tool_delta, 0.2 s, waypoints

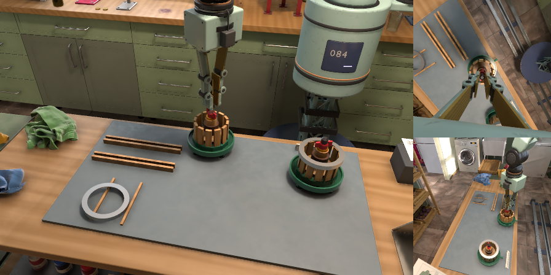R 20 506 808, 0 100 0, 77 0 64, 15. Camera 687, 1 62 78, 100 -1 0

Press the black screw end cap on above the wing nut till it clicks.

R500500500500500500494
